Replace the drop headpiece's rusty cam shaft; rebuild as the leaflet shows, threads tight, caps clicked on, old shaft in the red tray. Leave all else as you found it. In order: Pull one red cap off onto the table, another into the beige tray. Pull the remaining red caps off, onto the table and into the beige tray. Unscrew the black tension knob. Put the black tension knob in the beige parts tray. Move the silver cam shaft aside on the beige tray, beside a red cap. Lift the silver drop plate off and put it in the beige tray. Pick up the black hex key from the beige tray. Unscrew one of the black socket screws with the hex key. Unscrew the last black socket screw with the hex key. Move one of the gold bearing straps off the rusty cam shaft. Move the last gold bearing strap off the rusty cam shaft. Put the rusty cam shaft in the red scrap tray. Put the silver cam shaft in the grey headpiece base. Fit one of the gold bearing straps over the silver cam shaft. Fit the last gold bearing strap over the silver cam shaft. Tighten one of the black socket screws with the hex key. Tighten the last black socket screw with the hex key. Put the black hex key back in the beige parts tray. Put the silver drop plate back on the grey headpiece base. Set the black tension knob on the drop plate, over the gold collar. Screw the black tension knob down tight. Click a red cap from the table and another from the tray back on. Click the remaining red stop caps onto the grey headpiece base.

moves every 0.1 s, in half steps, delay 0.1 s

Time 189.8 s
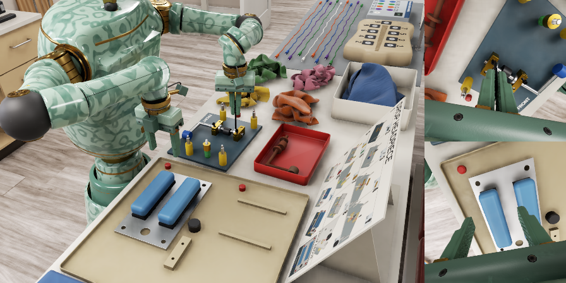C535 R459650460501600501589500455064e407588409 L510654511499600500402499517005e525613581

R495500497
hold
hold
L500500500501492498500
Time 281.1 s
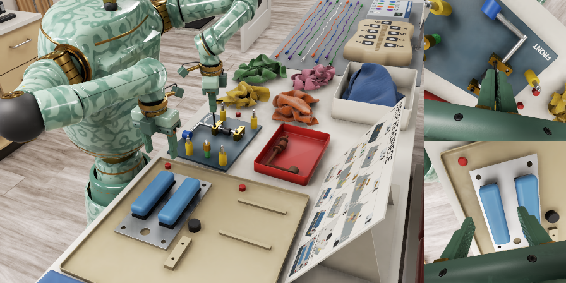C535 R459650459500600500590500456064e406588409 L493656522499600500517500598005e525588586

L499498502501548498500
L501498503500546500500
L501498503500546500500
L501498503500546500500
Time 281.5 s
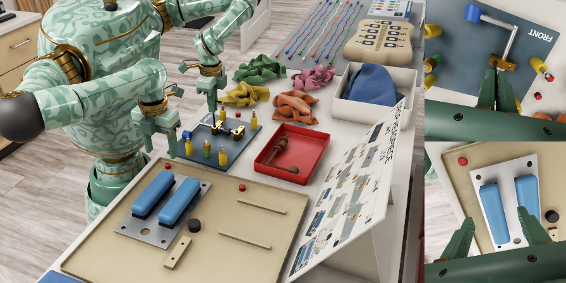C535 R459650459500600500590500456064e406588409 L493656522500600500550500586005e524586585

L501498503500546500500
L501498503502546501500
L499498502503546499500
L499498502501546498500
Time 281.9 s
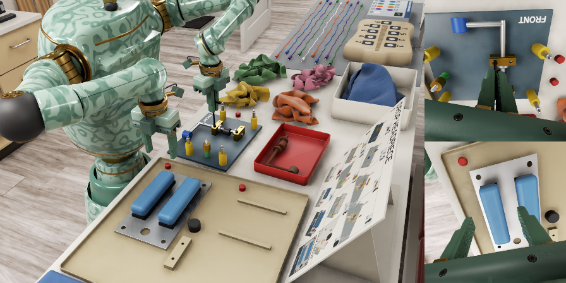C535 R459650459500600500590500456064e406588409 L493656522500600500577500564005e524585585

L501498503500546500500
L501498503500546500500
L501498503502546501500e497486498
L501498503502546501500
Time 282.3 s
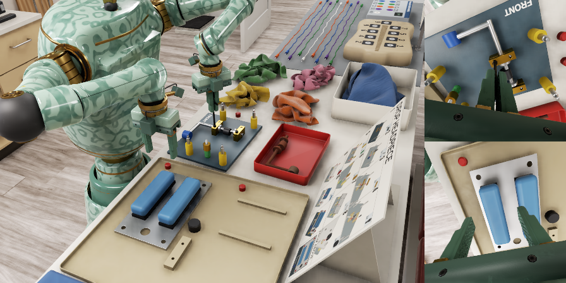C535 R459650459500600500590500456064e406588409 L493656522500600500594500534005e523583585

L501498503500546500500
L499498502501546498500
L499498502503546499500
L501498503502546501500
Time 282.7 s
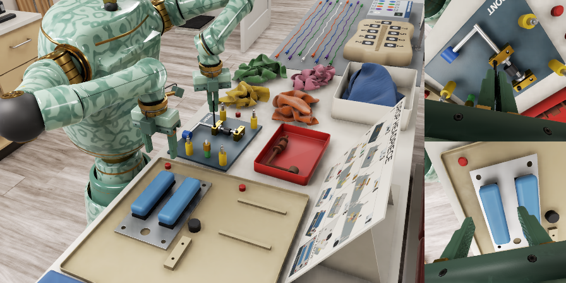C535 R459650459500600500590500456064e406588409 L493656522500600500600500500005e523581585

L501498503500546500500
L501498503500546500500
L499498502502544501500
L499498502503528499500
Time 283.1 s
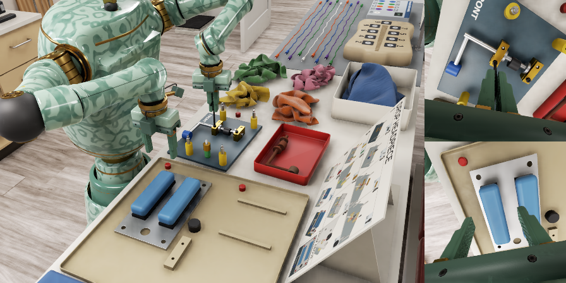C535 R459650459500600500590500456064e406588409 L493656522500600499594500467005e523580585

hold
hold
L501498503500518500500
L501498503502538501500
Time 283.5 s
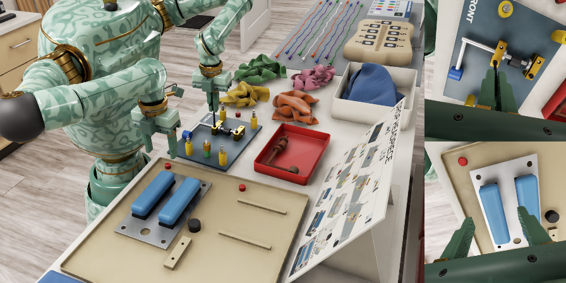C535 R459650459500600500590500456064e406588409 L493656522500600500591500458005e522579585

L502498501502546501500
L500498500500546500500
L499498502500546500500
L499498502500548500500
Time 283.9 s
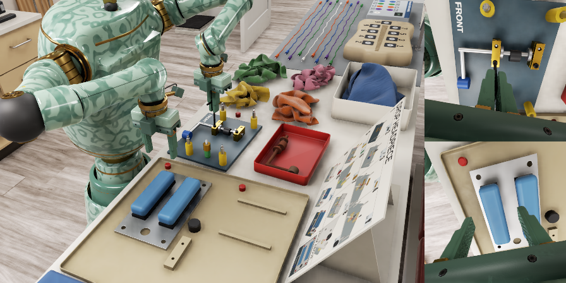C535 R459650459500600500590500456064e406588409 L493656522500600499571500430005e522578584

L499498502502548501500
L500498500502546501500
L499498502500546500500
L499498502500546500500
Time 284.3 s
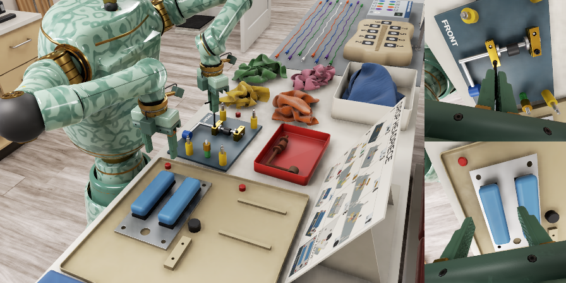C535 R459650459500600500590500456064e406588409 L493656522500600500543500410005e522577584

L499498502500546500500
L500498500502546501500
L500498500502546501500
L499498502500546500500
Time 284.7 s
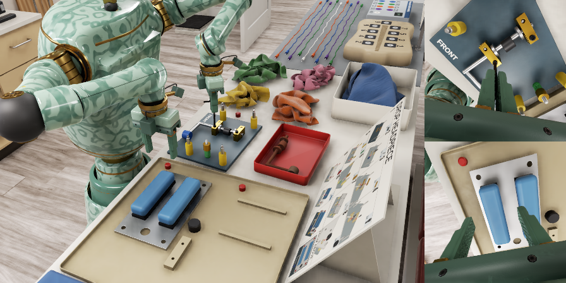C535 R459650459500600500590500456064e406588409 L493656522500600500510500400005e521576584

L499498502500546500500
L499498502500546500500
L499498502502546501500
L499498502503548499500
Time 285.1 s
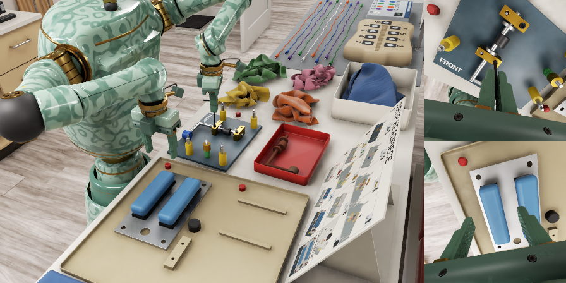C535 R459650459500600500590500456064e406588409 L493656522500600499475499403005e521575584

L499498502503546499500
L499498502500546500500e495488497
L499498502500546500500
L499498502502546501500
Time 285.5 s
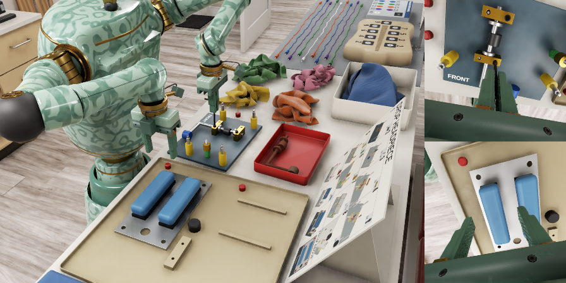C535 R459650459500600500590500456064e406588409 L493656522500600499444499417005e520573583

L499498502503546499500
L499498502502546501500
L499498502500546500500
L499498502500546500500
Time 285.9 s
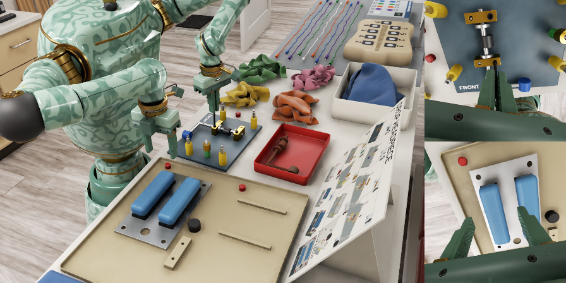C535 R459650459500600500590500456064e406588409 L493656521500600499419500441005e520573582

L499498502502546501500
L499498502503546499500
L499498502501546498500
L499498502500544500500
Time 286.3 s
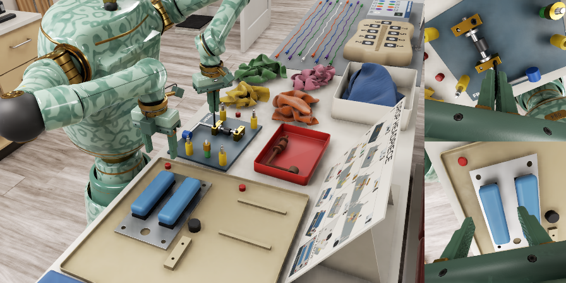C535 R458650459500600500590500456064e406588409 L493656521500600500404500472005e519572582

L499498502502528501500
hold
hold
L499494502
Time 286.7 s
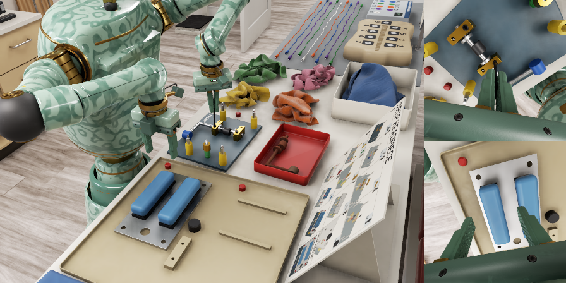C535 R459650459500600500590500456064e406588409 L493656521500600500401500484005e519572582

L501490503501492498500
L501492503501450498500
L499496502501406498500
L500500500501386498500
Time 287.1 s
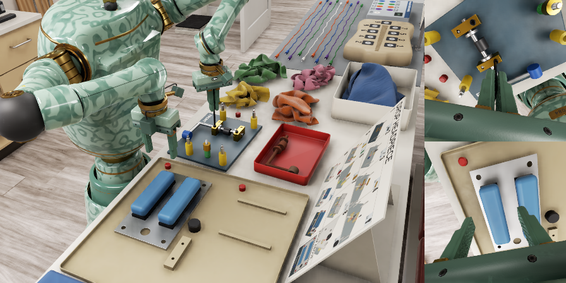C535 R459650459500600500590500456064e406588409 L493655522500600501413500451005e519572582

L502500501499382497500
L501498503498380499500e503508507
L499498502498380499500
L499500502499380497500
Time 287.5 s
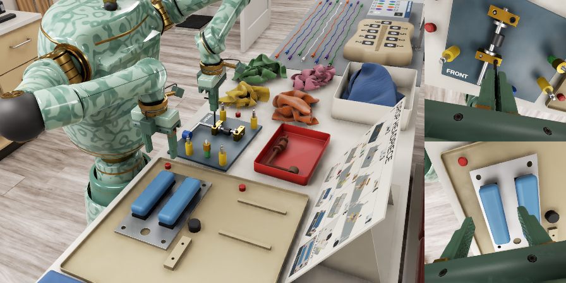C535 R459650459500600500590500456064e406588409 L493655522500600500483500402005e520574583

L499500502499382497500
L499500502499382497500
L498498503500380500500
L499498502500380500500e504510505
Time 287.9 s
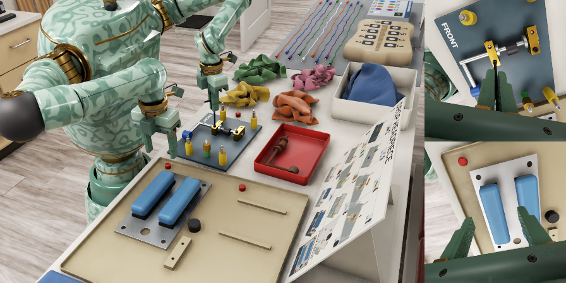C535 R459650459500600500590500456064e406588409 L493655522500600500565500424005e522577584

L499498502499380497500
L497498501499380497500
L497500501501382498500
L497500501501380498500
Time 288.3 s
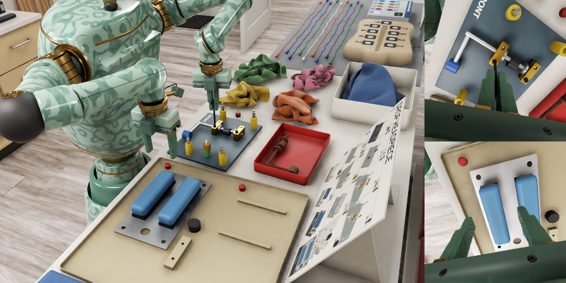C535 R458650459500600500590500456064e406588409 L493655522500600500600500502005e522579585

L497500501499380497500
L497500501499380497500
L498498499501380498500e504514500
L498498499500380500500
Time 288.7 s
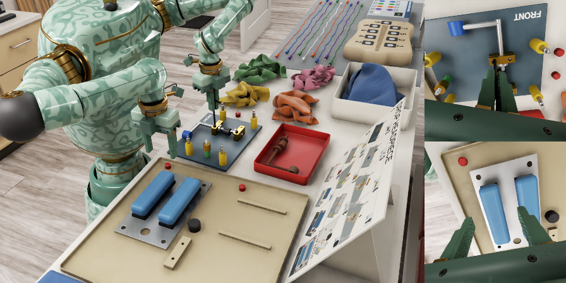C535 R459650459500600500590500456064e406588409 L493655522500600500561500579005e524583585

L498500499501382498500
L498500499501382498500
L498500499499380497500
L498500499499380497500e505520503
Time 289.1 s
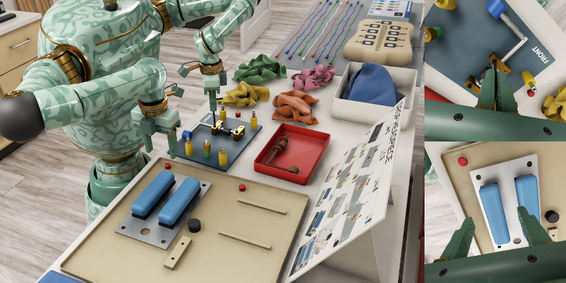C535 R459650459500600500590500456064e406588409 L493655522500600500478500598005e525588585

L500498500501388498500
L500498500500428500500
L500500500
L498502499500496500500
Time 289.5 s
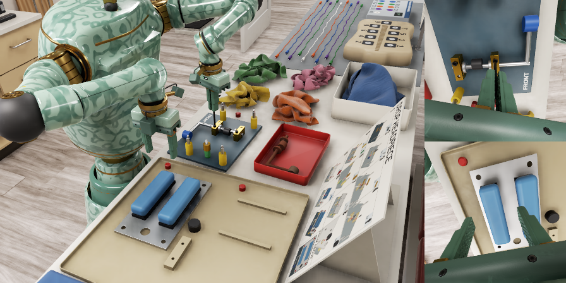C535 R459650459500600500590500456064e406588409 L493655522500600500431500572005e525591586

L498502499
L497504501
L499506502
hold
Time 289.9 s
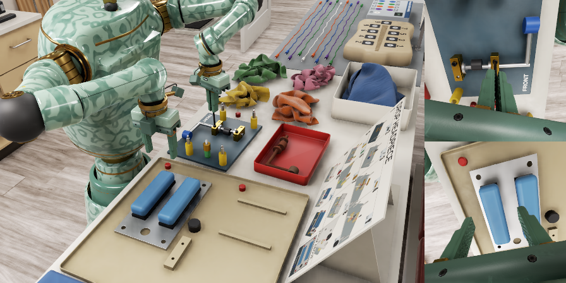C535 R458650459500600500590500456064e406588409 L493656521500600500431500572005e525591585

hold
hold
hold
L499500502501512498500
L499502502501524498500
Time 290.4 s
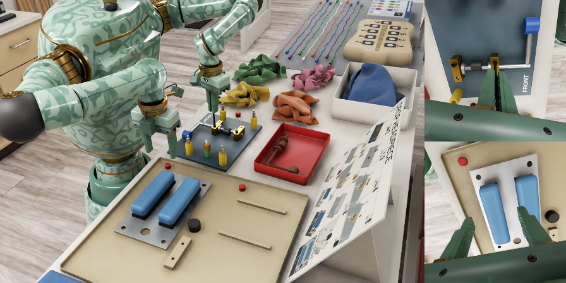C535 R458650459500600500590500456064e406588409 L493656521500600500432500573005e525591585

L499500502500536500500
L499500502500542500500
L499500502500546500500
L499500502500548500500
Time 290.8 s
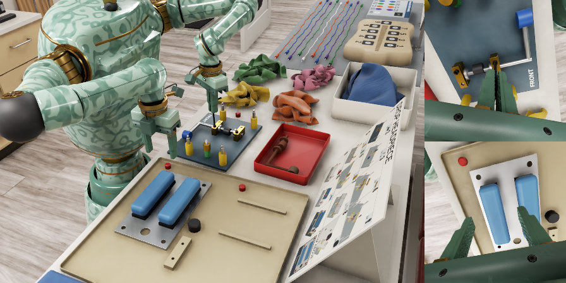C535 R459650459500600500590500456064e406588409 L492656522500600500454500589005e525590585

L499500502502548501500
L499500502502546501500
L499500502500546500500
L499500502500546500500
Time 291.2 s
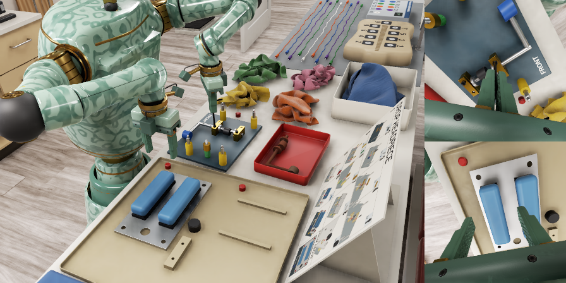C535 R459650459500600500590500456064e406588409 L492657522500600500487500599005e525588585

L499500502500546500500
L499500502500546500500
L499500502500546500500
L499500502500546500500
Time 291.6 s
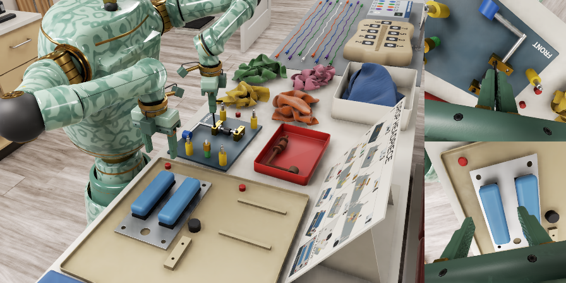C535 R459650459500600500590500456064e406588409 L492657522500600500522500598005e524586585

L501500503500546500500
L501500503500546500500e495484497
L501500503502546501500
L499500502502546501500
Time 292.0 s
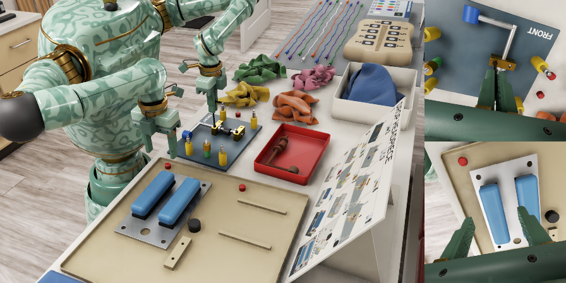C535 R458650459500600500590500456064e406588409 L492657522500600500554500584005e524583585

L499500502500546500500
L499500502500546500500
L499500502500546500500
L500500500502546501500
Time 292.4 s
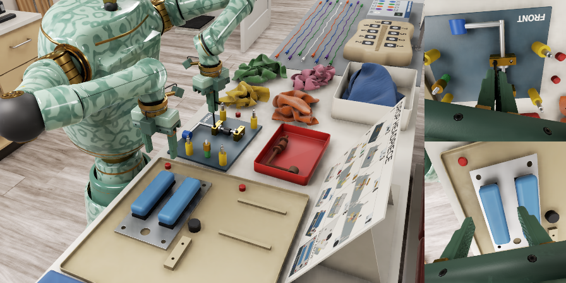C535 R459650459500600500590500456064e406588409 L493657522500600500579500561005e523582585

L500500500502546501500
L501500503500546500500
L501500503500546500500
L501500503500546500500
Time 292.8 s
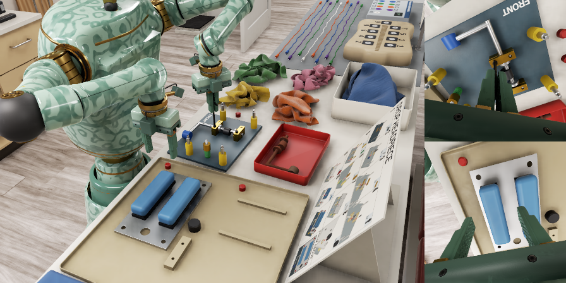C535 R458650459500600500590500456064e406588409 L493657522500600500595500530005e523580584

L499500502500546500500
L499500502500546500500
L500500500502546501500
L500500500502546501500
